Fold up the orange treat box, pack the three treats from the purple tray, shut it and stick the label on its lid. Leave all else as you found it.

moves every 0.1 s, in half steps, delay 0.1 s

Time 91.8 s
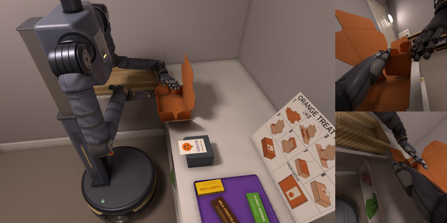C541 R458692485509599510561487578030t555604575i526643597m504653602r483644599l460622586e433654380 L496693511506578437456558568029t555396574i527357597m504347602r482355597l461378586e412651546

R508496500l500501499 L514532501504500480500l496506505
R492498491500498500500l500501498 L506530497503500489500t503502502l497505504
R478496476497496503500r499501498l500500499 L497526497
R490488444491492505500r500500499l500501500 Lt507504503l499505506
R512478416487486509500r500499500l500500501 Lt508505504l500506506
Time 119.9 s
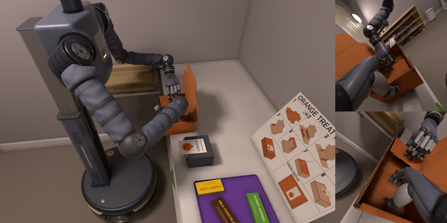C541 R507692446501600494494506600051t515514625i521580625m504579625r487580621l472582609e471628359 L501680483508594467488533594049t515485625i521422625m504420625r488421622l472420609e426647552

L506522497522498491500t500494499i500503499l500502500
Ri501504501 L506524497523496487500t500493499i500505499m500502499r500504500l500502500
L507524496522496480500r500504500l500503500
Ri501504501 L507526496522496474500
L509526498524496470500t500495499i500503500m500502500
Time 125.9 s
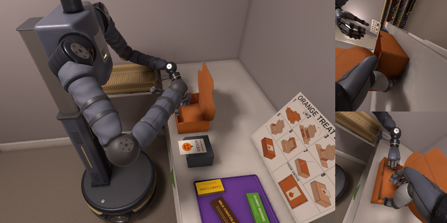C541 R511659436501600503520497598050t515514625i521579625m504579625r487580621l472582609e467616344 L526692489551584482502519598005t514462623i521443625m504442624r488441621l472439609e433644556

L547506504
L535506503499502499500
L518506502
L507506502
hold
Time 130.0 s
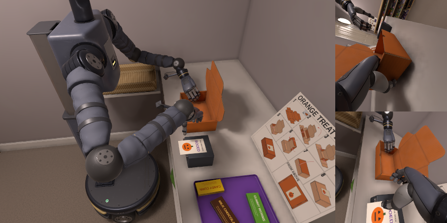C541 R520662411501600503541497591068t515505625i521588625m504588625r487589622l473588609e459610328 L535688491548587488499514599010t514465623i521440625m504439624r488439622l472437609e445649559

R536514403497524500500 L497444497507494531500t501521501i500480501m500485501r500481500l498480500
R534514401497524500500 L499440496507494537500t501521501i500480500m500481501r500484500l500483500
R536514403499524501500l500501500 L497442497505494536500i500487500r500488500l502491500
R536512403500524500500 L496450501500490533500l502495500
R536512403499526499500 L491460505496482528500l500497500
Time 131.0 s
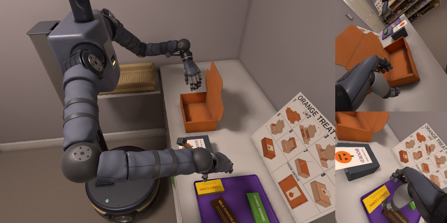C541 R541671355500600501580499560068t515505625i521588625m504588625r487589621l473591609e449600323 L529665494504599490463511592060t515491624i521416625m504416625r488415622l472413610e457642561

R534530407500524500500e517520509 L482482516488468516500
R536528405500524500500e522524512 L482482516488468516500
R531526412497522500500e525524512 L484482515488468516500
R518518446497514500500 L484482515486468518500
L484482515485468516500
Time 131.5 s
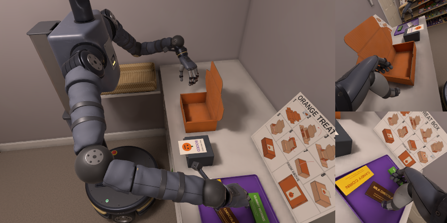C541 R550679330500600501591500542068t515505625i521588625m504588625r487589621l473591609e454606326 L524660497494597477435514575060t515491624i521416625m504416625r488415622l472413610e449643565

L485484516485470516500
L488484514485472516500
L494486511482472516500
L500488508479474516500
L504488507478474517500
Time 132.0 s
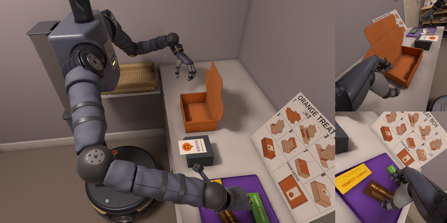C541 R550679330500600500591500541068t515505625i521588625m504588625r487589621l473591609e455607326 L520656500488590459415512551060t515491624i521416625m504416625r488415622l472413610e441644567

L505488506477476516500e482514486
L507490505475476514500
L507492505474476516500
L508492503474476516500
L508492503474476516500
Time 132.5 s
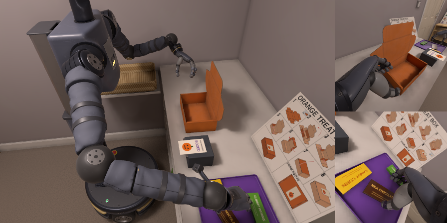C541 R550679330500600500591500541068t515505625i521588625m504588625r487589621l473591609e455607326 L522652501487576436404507528060t515491624i521416625m504416625r488415622l472413610e436648565

L507492505477476516500
L507490505477478516500
L506490503474478516500
L507492505474476516500
L507492502474476516500
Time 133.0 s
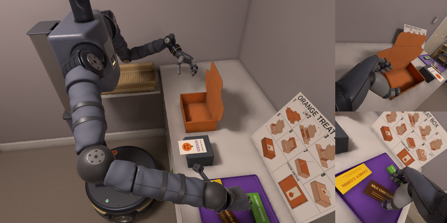C541 R550679330500600500591500541068t515505625i521588625m504588625r487589621l473591609e455607326 L524649501493559420400498508060t515491624i521416625m504416625r488415622l472413610e431651561

L507492502475476514500
L506492503475476514500
L506492503474476516500
L504492502474476516500
L506492500477476516500
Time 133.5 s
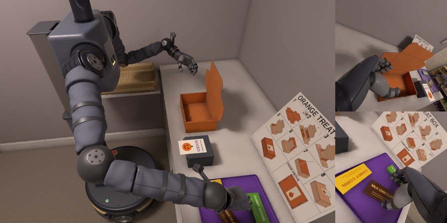C541 R550679330500600500591500541068t515505625i521588625m504588625r487589621l473591609e455607326 L527646501507535407403481485060t515491624i521416625m504416625r488415622l472413610e426655555

L506490500475476517500
L506490500474476516500
L506492500475476514500
L504492502477478513500
L503496500484488509500
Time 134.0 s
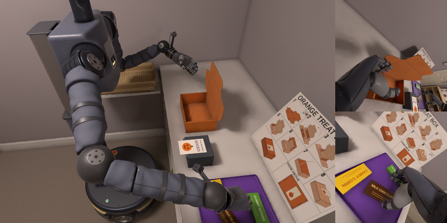C541 R550679330500600500591500541068t515505625i521588625m504588625r487589621l473591609e455607326 L529643501525515404412462471060t515491624i521416625m504416625r488415622l472413610e422660547

hold
hold
L499500501
hold
hold
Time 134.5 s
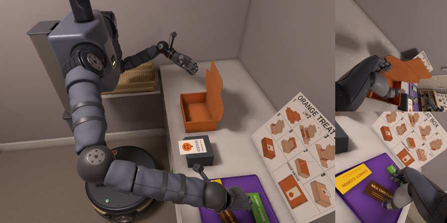C541 R550679330500600500591500541068t515505625i521588625m504588625r487589621l473591609e455607326 L529642502528511405414458470060t515491624i521416625m504416625r488415622l472413610e421661544

R499498499
L497498500
hold
hold
hold
R497524497
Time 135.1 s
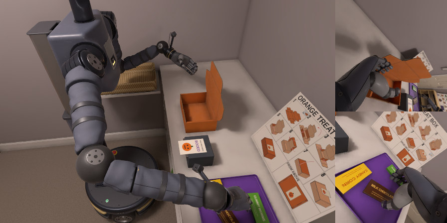C541 R550679330500600500591500541068t515505625i521588625m504588625r487589621l473591609e454606326 L529642501528511405414458470060t515491624i521416625m504416625r488415622l472413610e420661544

R497548497500502500500
R496552498
R499542499
R499534499
R500528500
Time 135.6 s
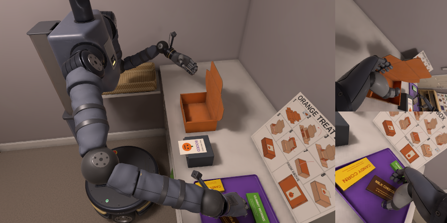C541 R549689329500600500591500541068t515505625i521588625m504588625r487589621l473591609e456612328 L529642501528511405414458470060t515491624i521416625m504416625r488415622l472413610e420661544

R500516500
hold
hold
Rt500503500i500495500m500496500r500496500l500495501
Rt500511500i500487500m500488500r500488500l500487501
Rr500488500l500488500
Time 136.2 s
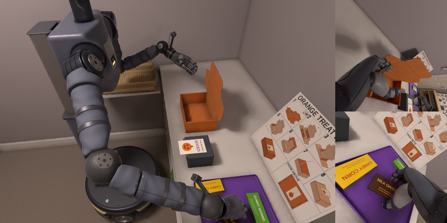C541 R549692329500600500591500541067t515505625i521587625m504588625r487588622l473589609e457614329 L529642501528511405414458470060t515491624i521416625m504416625r488415622l472413610e420661544

Rt500510500i500488500m500488500r500488500l500491499
Rt500505500i500501500m500495500r500495500
Rt500501500i500499500m500501500r500499500l499498500
Rt500507499i500498500m500501500
Rt500512498i500494499m500499499r500499500
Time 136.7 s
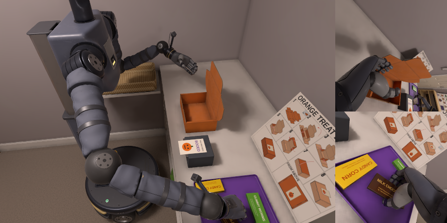C541 R549692329500600500591500541050t515512625i521577625m504576625r487576622l473575609e457614329 L529642501528511405414458470060t515491624i521416625m504416625r488415622l472413610e420661544

Rl500499500
Rt500512499i500492499m500495499l500497500
Rt499512499
hold
hold
R498472510
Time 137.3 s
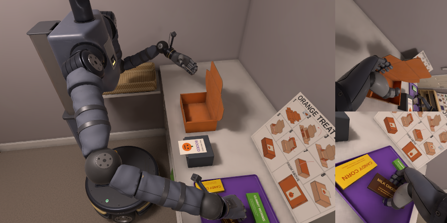C541 R549692329500600500591500541048t515514624i521576625m504576625r487576622l472572609e457614329 L529642501528511405414458470060t515491624i521416625m504416625r488415622l472413610e420661544

R497444524
R495434542500504500500
R491440562500506500500
R489446577500508500500
R490452587500510500500
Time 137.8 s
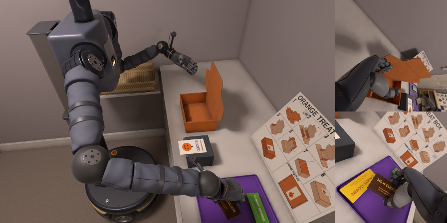C541 R548680338500600500592500539048t515513625i521576625m504576625r487576622l472572609e452605325 L529642501528511405414458470060t515491624i521416625m504416625r488415622l472413610e420661544

R490460593501512499500
R488464597503512500500
R487472598501512501500
R488482600501512501500
R490490601500512500500
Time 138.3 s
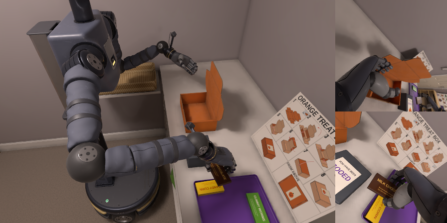C541 R544669366500600500596500528048t515513625i521576625m504576625r487576622l472572609e451601324 L529642501528511405414458470060t515491624i521416625m504416625r488415622l472413610e420661544

R488496603500512500500
R488498603501512499500e534544526
R488498603501512499500e541548533
R488498603500512500500e546556542
R487500604501512501500e549560550
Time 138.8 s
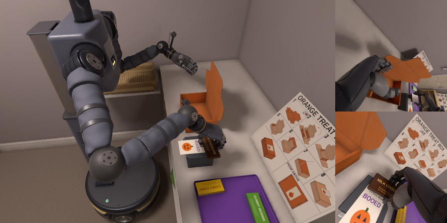C541 R541669394500600500599500517048t515513625i521576625m504576625r487576622l472572609e460613330 L529642501528511405414458470060t515491624i521416625m504416625r488415622l472413610e420661544

R488500603501512501500e551560559
R488502603500510500500e551558567
R491500603e550552573
R492500604500502500500e552546577
R492500604e550540582
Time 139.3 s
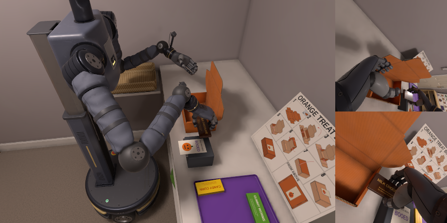C541 R538669422500600500600500509048t515513625i521576625m504576625r487576622l472572609e473628347 L529642501528511405414458470060t515491624i521416625m504416625r488415622l472413610e420661544

R494500603e546534586
R494500603e543528588
R492500602
R494508595
R495520583
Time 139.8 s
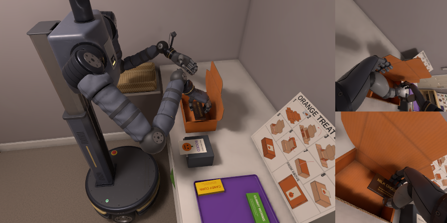C541 R536669450500600500600500508048t515513625i521576625m504576625r487576622l472572609e485637370 L529642501528511405414458470060t515491624i521416625m504416625r488415622l472413610e420661544

R499542561
R500562538
R502576520e486518518
R502578511e484516509
R501564504e486514505
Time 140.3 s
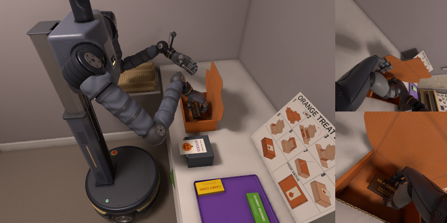C541 R536684462500600500600500508048t515513625i521576625m504576625r487576622l472572609e485643384 L529642501528511405414458470060t515491624i521416625m504416625r488415622l472413610e420661544

R499544501
R500522500
hold
hold
hold
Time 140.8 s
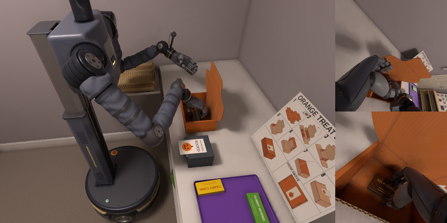C541 R536692463500600500600500508048t515513625i521576625m504576625r487576622l472572609e483645384 L529642501528511405414458470060t515491624i521416625m504416625r488415622l472413610e420661544

Rt500506500i500496500m500498500
R500496500t499500500i500499500m500499500r500499500
R500494500t500499500i500502500m500502500r500502500l500502500
R500488500t500498500i500503500m500503500r500504500l500503500
R500456500t500497500i500504500m500505500r500505500l500505500
R500424497t500493500i500509500m500508500r500509500l500512500
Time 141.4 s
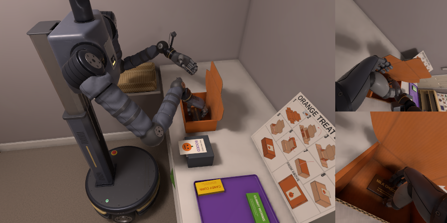C541 R536690463500600500600500508052t515511625i521578626m504579625r487579622l472574609e483645384 L529642501528511405414458470060t515491624i521416625m504416625r488415622l472413610e420661544

R499414487t500496500l500514500
R499426469i500505500l500510500e520474474
R500448443e507474448
R501470418t500501500
R500484402
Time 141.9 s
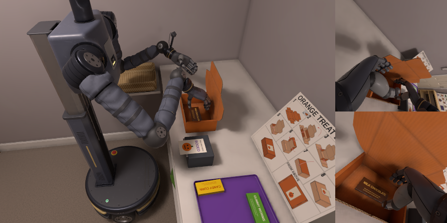C541 R536672454500600500600500508064t515507625i521586626m504586625r487587622l472589609e487640378 L529642502528511405414458470060t515491624i521416625m504416625r488415622l472413610e420661544

R501492397
R499494395500502500500
R501494397e459462413
R510496399
R522496399
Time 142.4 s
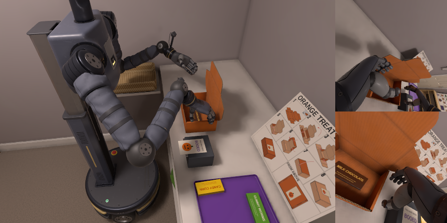C541 R537669426500600500600500508064t515507625i521586626m504586625r487587622l472589609e477633354 L529642501528511405414458470060t515491624i521416625m504416625r488415622l472413610e420661544

R533496402
R541498406
R545500407499502501500
R547500406
R547498406
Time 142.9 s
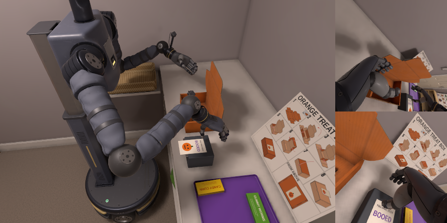C541 R547669400499600500600501507064t515507625i521586626m504586625r487587622l472589609e468622339 L529642501528511405414458470060t515491624i521416625m504416625r488415622l472413610e420661544

R545500404
R545500404e490470480
R545502407e495474486
R545506407
R545512407
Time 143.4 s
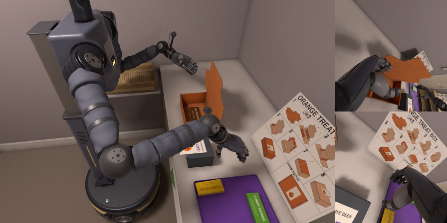C541 R560669374499600500600501507064t515507625i521586626m504586625r487587622l472589609e465614333 L529642501528511405414458470060t515491624i521416625m504416625r488415622l472413610e420661544

R545516407499502499500
R544522409
R544524409
R544524409
R544526409500502500500
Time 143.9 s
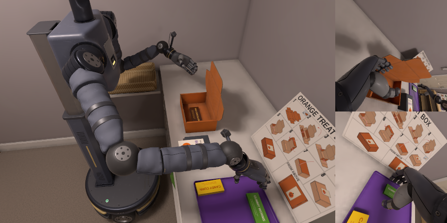C541 R572674348500600500600500506064t515507625i521586626m504586625r487587622l472589609e469614335 L529642501528511405414458470060t515491624i521416625m504416625r488415622l472413610e420661544

R542526416
R525516447
R508506482
hold
R497498500499500499500
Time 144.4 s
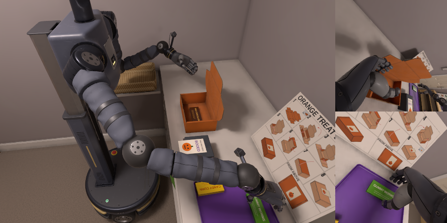C541 R579679334499600501600501505064t515507625i521586626m504586625r487587622l472589609e478616343 L529642501528511405414458470060t515491624i521416625m504416625r488415622l472413610e420661544

hold
hold
R501524501t500499500i500501500r500499500l500499500
R500548500t500504500i500498500m500499500
R500552500t500501500i500499500
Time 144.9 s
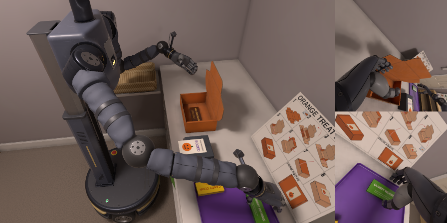C541 R579682334500600500600500505064t515507625i521586626m504586625r487586622l472588609e478617343 L529642501528511405414458470060t515491624i521416625m504416625r488415622l472413610e420661544

R500542500t500505500i500498500m500498500
R500534500t500499500i500500499m501500500
R500528500m500501500
R500516500i500501500m500501500
hold
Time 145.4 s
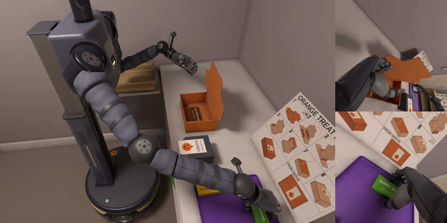C541 R579692334500600500600500505061t515509625i521585625m504585625r487586622l472588609e481621349 L529642501528511405414458470060t515491624i521416625m504416625r488415622l472413610e420661544

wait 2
Rt500507500i500491500m500492500r500492500l500492500
Rt500511500i500488500m500488500r500488500l500488500
Ri500488500m500488500r500488500
Rt500511500i500488500m500488500r500488500l500490500
Rt500499500i500499500m500499500r500494500l500495500
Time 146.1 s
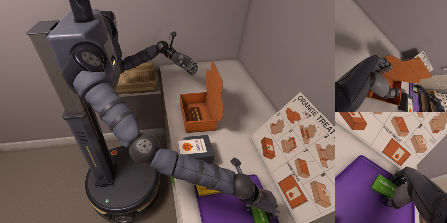C541 R579692334500600500600500505044t515516625i521575626m504575625r487575622l472577609e482621349 L529642501528511405414458470060t515491624i521416625m504416625r488415622l472413610e420661544

Rt500504499i500499499r500498499
Rt500510498i500498499m500501499r501498499
Rt501514498i500496499m500498499
Rt500512498r500499500
Rt500513498i500493499m500495499l500497500
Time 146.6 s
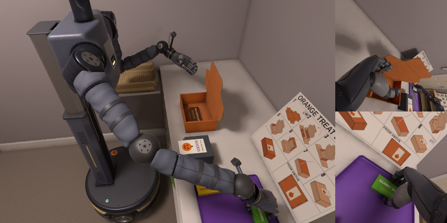C541 R579692334500600500600500505042t516517624i521574625m504574625r488572622l472572609e482621349 L529642501528511405414458470060t515491624i521416625m504416625r488415622l472413610e420661544

hold
hold
R495472510t499512498r501498499
R489444524
R478436539e457470447
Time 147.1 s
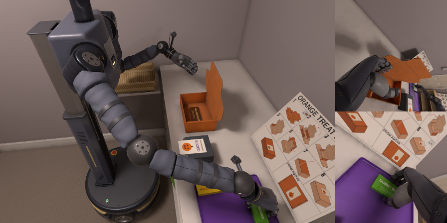C541 R579688336500600500600500505041t515517624i521573625m504573625r487572622l473569609e480621347 L529642501528511405414458470060t515491624i521416625m504416625r488415622l472413610e420661544

R470444557
R463454572
R459462583
R458464587
R456464589r500499500
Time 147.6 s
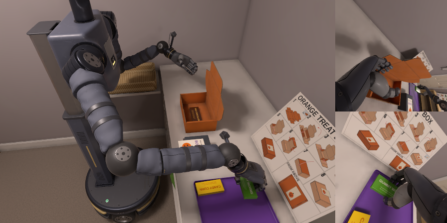C541 R570675353500600499600500505041t515517624i521573625m504573625r488572622l473569609e469615335 L529642501528511405414458470060t515491624i521416625m504416625r488415622l472413610e420661544

R455470590501498501500
R456476591
R456484591
R456490591500498500500
R455496593
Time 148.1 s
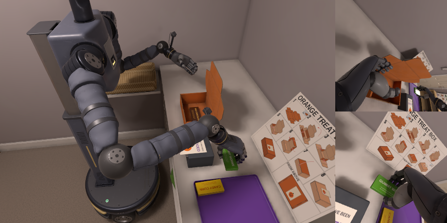C541 R557669378500600500600500506041t515517624i521573625m504573625r488573622l473569609e465614333 L529642501528511405414458470060t515491624i521416625m504416625r488415622l472413610e420661544

R453498594
R453500594e515522519
R453502594501498501500e519524524
R455500593
R456502594
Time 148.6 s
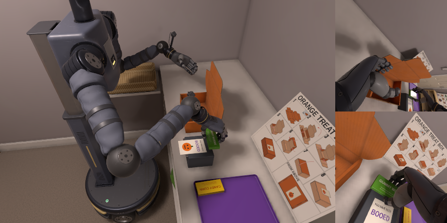C541 R544669403500600500600500507041t515517624i521573625m504573625r488573622l473569609e468620337 L529642501528511405414458470060t515491624i521416625m504416625r488415622l472413610e420660544

R466500596500498500500
R476500598
R487500601
R492500604e550534582
R495498605e550528584
